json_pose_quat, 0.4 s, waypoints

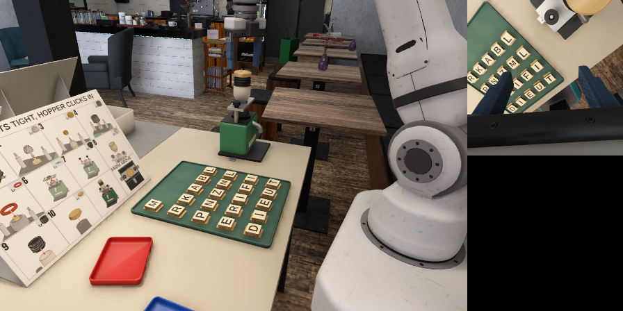R 567 -257 333, 0 0 -100, -41 -91 0, 78. Base. Camera 107 525 500, 47 -75 -46, -84 -54 2
{"arm": {"position": [0.567, -0.257, 0.333], "rotation": [0.001, -0.977, 0.212, -0.002], "gripper": 0.078}, "base": [0.000, 0.000, 0.000]}

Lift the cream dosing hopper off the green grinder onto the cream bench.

{"arm": {"position": [0.615, -0.343, 0.319], "rotation": [-0.001, -0.962, 0.272, -0.003]}}
